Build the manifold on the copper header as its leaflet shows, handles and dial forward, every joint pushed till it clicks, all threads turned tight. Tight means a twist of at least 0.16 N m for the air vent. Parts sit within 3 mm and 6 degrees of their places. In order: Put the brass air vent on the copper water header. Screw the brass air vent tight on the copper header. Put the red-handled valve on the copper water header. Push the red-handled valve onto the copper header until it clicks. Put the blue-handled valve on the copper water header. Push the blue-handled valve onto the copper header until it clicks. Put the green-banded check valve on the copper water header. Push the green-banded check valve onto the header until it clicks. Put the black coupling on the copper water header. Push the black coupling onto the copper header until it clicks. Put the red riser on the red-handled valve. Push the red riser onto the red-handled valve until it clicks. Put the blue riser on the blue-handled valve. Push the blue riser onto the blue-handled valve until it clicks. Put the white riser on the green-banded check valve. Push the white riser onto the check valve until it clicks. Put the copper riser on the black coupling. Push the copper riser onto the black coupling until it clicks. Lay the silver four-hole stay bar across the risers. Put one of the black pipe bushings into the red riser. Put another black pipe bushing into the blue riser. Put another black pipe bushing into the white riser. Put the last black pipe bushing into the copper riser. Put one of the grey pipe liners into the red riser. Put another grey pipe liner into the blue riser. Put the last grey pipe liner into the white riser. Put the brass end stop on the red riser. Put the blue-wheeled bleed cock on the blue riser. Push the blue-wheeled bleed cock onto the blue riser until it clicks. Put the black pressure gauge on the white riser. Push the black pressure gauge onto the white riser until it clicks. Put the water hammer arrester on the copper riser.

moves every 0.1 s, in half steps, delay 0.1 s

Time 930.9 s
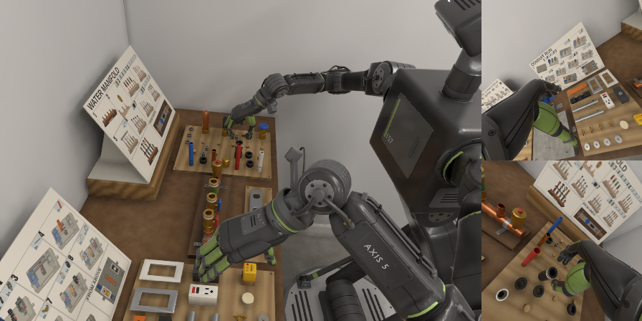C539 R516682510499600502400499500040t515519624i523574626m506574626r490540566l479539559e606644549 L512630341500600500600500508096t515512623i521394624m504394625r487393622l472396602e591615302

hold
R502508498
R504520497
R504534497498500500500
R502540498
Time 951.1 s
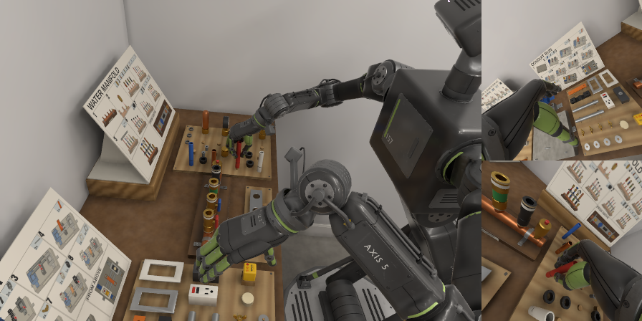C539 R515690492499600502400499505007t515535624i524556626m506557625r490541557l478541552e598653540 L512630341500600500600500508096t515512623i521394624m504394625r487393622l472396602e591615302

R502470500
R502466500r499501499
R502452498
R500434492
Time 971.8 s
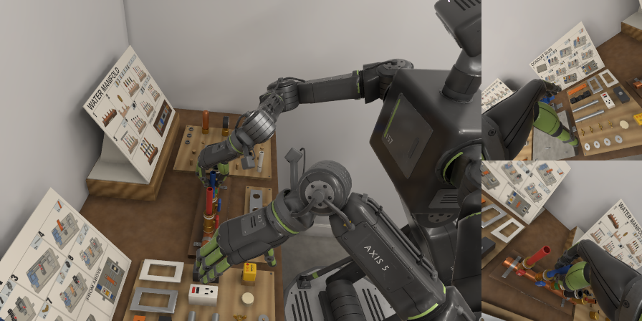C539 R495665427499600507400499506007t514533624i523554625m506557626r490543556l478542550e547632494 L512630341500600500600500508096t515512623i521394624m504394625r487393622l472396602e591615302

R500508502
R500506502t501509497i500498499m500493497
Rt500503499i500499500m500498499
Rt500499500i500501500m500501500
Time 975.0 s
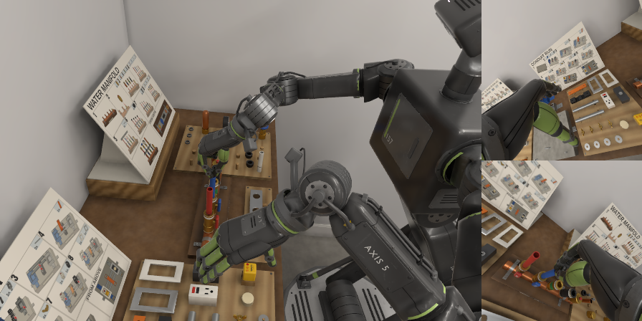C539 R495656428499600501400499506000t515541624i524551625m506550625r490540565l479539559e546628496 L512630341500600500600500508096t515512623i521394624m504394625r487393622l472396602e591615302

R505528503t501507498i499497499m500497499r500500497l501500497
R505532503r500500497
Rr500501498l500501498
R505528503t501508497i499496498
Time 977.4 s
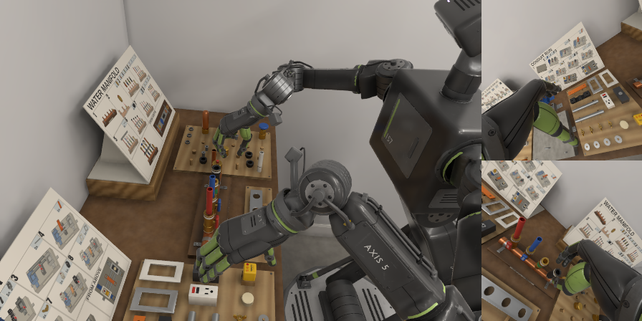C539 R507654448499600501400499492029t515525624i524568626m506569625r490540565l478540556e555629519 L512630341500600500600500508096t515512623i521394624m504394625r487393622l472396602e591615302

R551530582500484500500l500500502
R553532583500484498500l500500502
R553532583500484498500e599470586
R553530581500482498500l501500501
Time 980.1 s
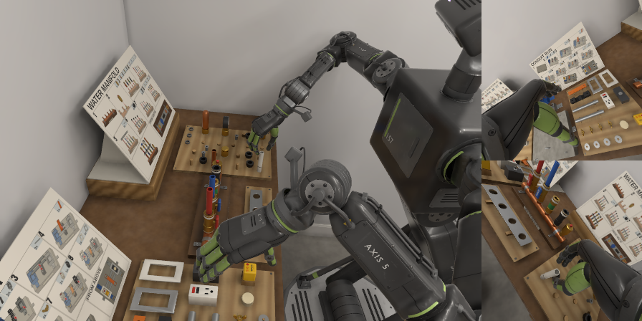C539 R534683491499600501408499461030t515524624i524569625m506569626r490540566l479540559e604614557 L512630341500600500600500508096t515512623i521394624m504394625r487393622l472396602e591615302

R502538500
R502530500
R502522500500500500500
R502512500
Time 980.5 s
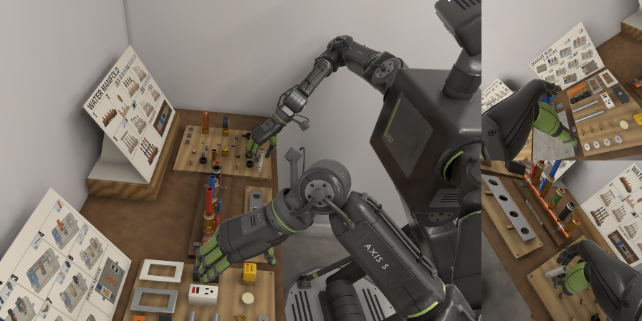C539 R535691491499600502408499461030t515524624i524569625m506569626r490540566l479540559e603618557 L512630341500600500600500508096t515512623i521394624m504394625r487393622l472396602e591615302

hold
hold
Rt500504500i500496500m500495500
hold
Rt500504500i500495500m500494499
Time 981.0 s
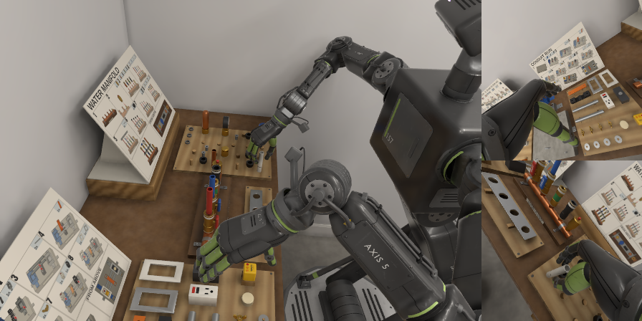C539 R535692491499600502408500461026t515526624i524567625m506567626r490540566l479540559e603619556 L512630341500600500600500508096t515512623i521394624m504394625r487393622l472396602e591615302

R502498500t500503500i500495500m500494499
Rt500503500i500495500m500495500
Rt499503500i500495500m500496500
Rt499504500i500495500m500496500
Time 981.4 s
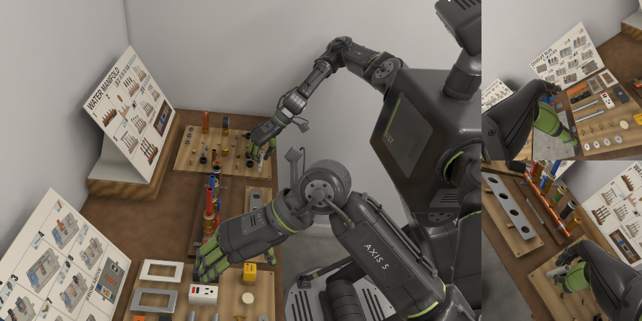C539 R535692491499600502408500461017t516529624i524561625m506560625r490540566l479540559e603619556 L512630341500600500600500508096t515512623i521394624m504394625r487393622l472396602e591615302

Rt500504500i500495500m500495500
Rt500502500i500495500
Rt500499500i500495500m500501500
Rt500502500i500497500m500499500
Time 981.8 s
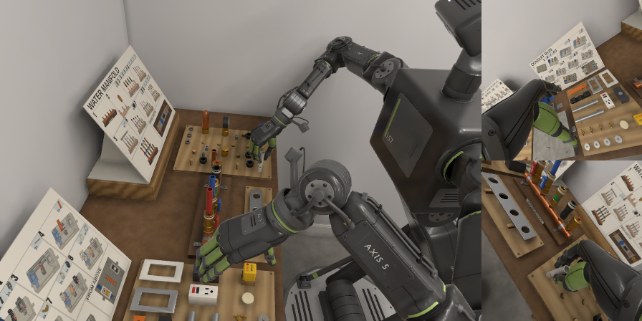C539 R535692491499600502408500461010t515531625i524555626m506557626r490540566l479540559e603619556 L512630341500600500600500508096t515512623i521394624m504394625r487393622l472396602e591615302

Rt501509498i499498499m500496498r500500499l500500499
Rt501515496i498496498m500493497r500500497l500500497
Rm500493497
Ri499494498m500492497r500500497l501500498
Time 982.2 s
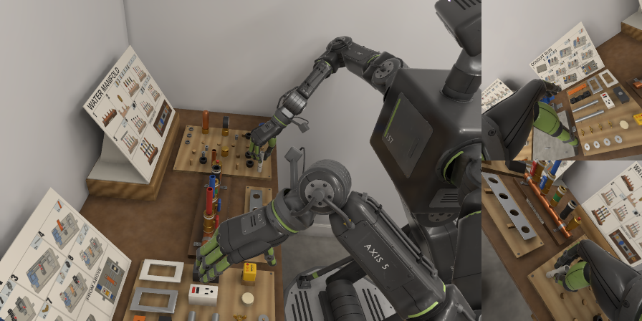C539 R535692491499600502408500461007t515533624i524554626m506557626r490540564l479540557e603619556 L512630341500600500600500508096t515512623i521394624m504394625r487393622l472396602e591615302

Rr500500497l501501498
Rl501501498
Rr500500497l500500498
Rl500500498
R502496500r500501497l500500498
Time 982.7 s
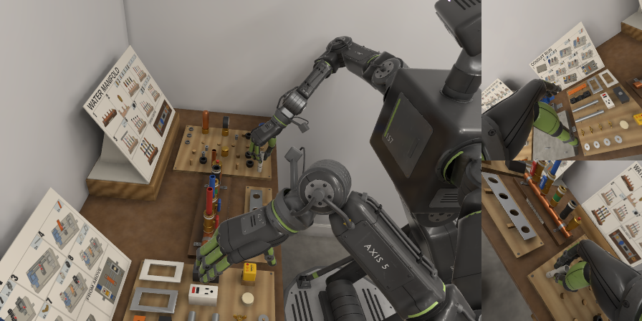C539 R535692491499600502408500461007t515533624i524554626m507557626r490540561l479540554e603619556 L512630341500600500600500508096t515512623i521394624m504394625r487393622l472396602e591615302

R502488500
R502480500t501513496r500501498l500501498
R502476500
R502474502
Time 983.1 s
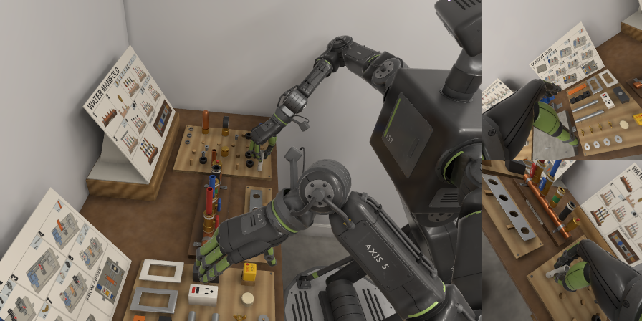C539 R535690491499600501408500461007t515533624i524554626m507556626r490541558l479541552e603618557 L512630341500600500600500508096t515512623i521394624m504394625r487393622l472396602e591615302

R502470502r500501499
R500466498
R496458491
R488450482m499492496r499501499
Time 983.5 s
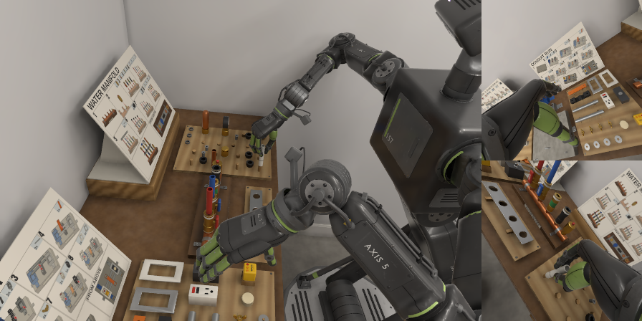C539 R534684491499600501408499461007t515533624i524554626m507557626r490542557l478541551e604615557 L512630341500600500600500508096t515512623i521394624m504394625r487393622l472396602e591615302

R470448461500504500500
R451450440500506500500
R443454428500506500500e405552456
R440458426500506500500
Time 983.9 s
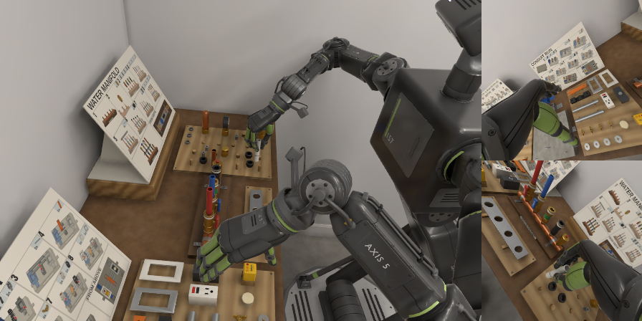C539 R528674483499600501407499464007t515533624i524554626m506556626r490542556l478542551e595621554 L512630341500600500600500508096t515512623i521394624m504394625r487393622l472396602e591615302

R442458426500508500500
R442458424500508500500
R442458424500506502500
R442460426500506502500
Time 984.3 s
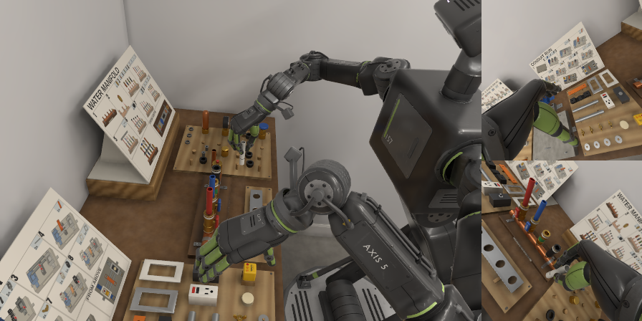C539 R514665467500600501405500469007t515533624i524554626m506556626r490542556l478542551e574629540 L512630341500600500600500508096t515512623i521394624m504394625r487393622l472396602e591615302

R443460428500508500500
R443462428500508500500r500501500
R450480437500506502500
R461500451500504502500t501515495i498494497m500491496
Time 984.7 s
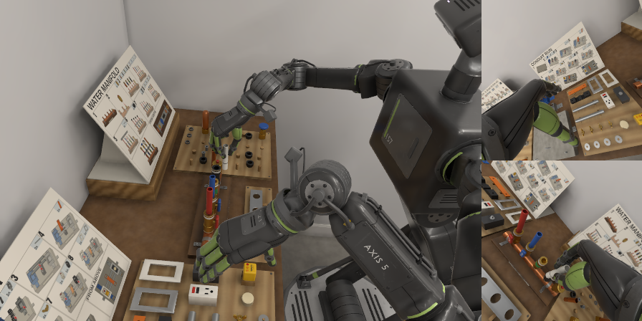C539 R501657450501600501404501474007t515533624i524554626m506556626r490543556l478542551e557630522 L512630341500600500600500508096t515512623i521394624m504394625r487393622l472396602e591615302

R480516473t502517495i498493497
R494522493t501515495i498494497
R500516502t501513496i498495498m499492496
Rt501512496
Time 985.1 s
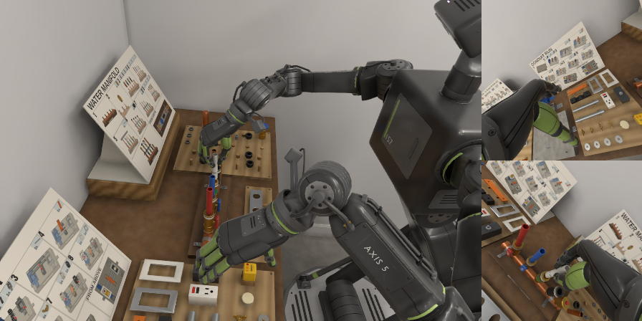C539 R495659443500600501403501475007t515534624i524554625m507556626r490543556l478542551e553631514 L512630341500600500600500508096t515512623i521394624m504394625r487393622l472396602e591615302

Ri499495498
hold
hold
hold
hold
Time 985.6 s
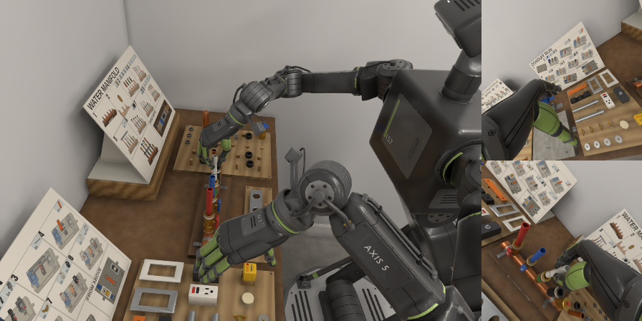C539 R495660443500600501403500475007t516533624i524554625m506556626r490543556l478542551e553631514 L512630341500600500600500508096t515512623i521394624m504394625r487393622l472396602e591615302

hold
hold
R503498504
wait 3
R502500502500500502500
R502504502505500505500
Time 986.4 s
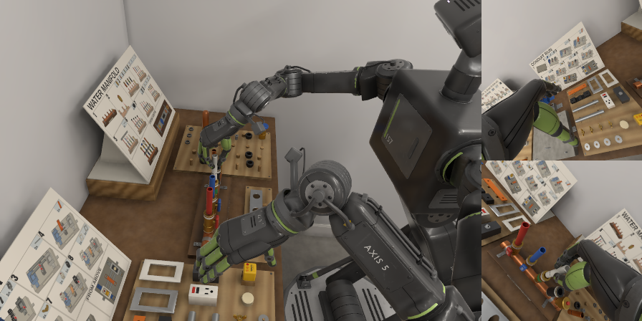C539 R495660443500600501403500475007t516533624i524554625m506556626r490543556l478542551e554631515 L512630341500600500600500508096t515512623i521394624m504394625r487393622l472396602e591615302

R503508504
R502510502502500502500
R502510502
R502510502e500498500
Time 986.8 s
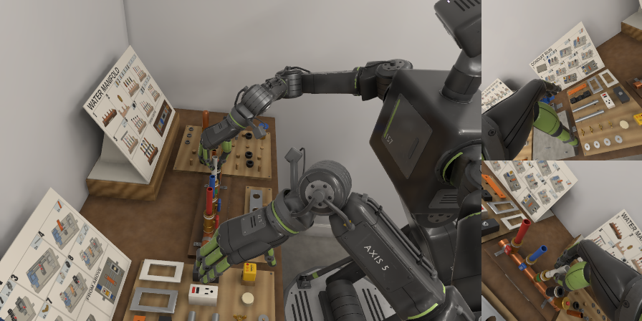C539 R495662443498600504403499475007t516533624i524554625m506556626r490543556l478542551e554632515 L512630341500600500600500508096t515512623i521394624m504394625r487393622l472396602e591615302

R502510502
R502508502
hold
hold
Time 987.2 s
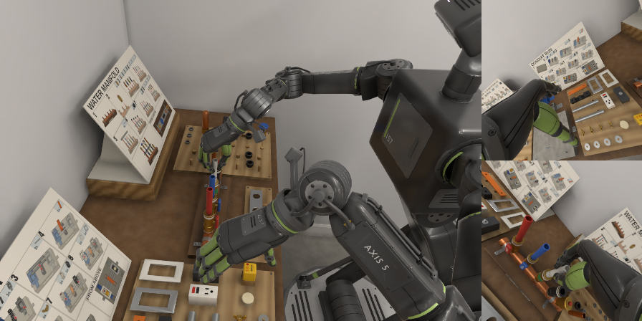C539 R496665443498600504403499475007t516533624i524554625m506556626r490543556l478542551e554632515 L512630341500600500600500508096t515512623i521394624m504394625r487393622l472396602e591615302

hold
R500502502
R500508502
R500510502
R502508502t500510497i499497499m500494497
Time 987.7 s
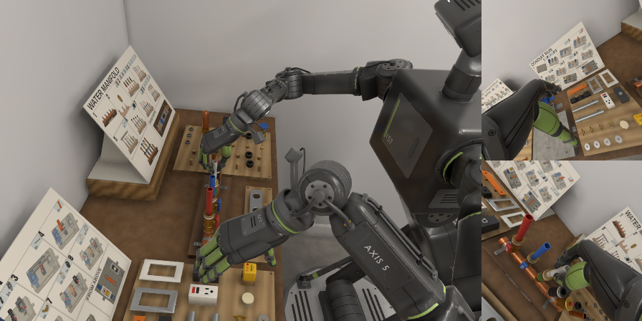C539 R495666443498600504403499475007t516533624i524554625m506556626r490543556l478542551e554633515 L512630341500600500600500508096t515512623i521394624m504394625r487393622l472396602e591615302

R502504502t500503499i500499500m500498499
Rt500499500i500501500m500501500
Rt500497500i500503500m500503500
Rt500495500i500505500m500505500
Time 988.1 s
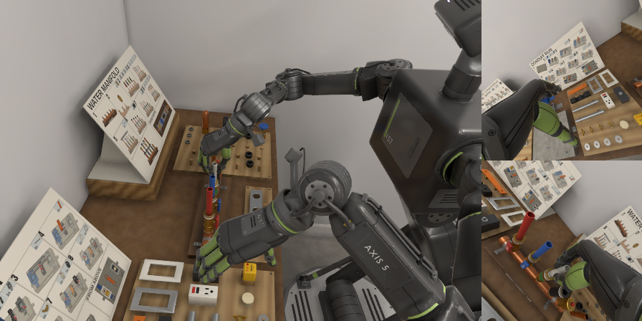C539 R495667443498600504403499475008t515533624i524555625m507557626r490543556l478542551e555634515 L512630341500600500600500508096t515512623i521394624m504394625r487393622l472396602e591615302

Rt500493500i501511500m500509500r500498503l500500503
Rt500497500i500508500m500506500r500497504l500499503
Rt500501500i499505500r500498506l501498506
R503496504t500502500
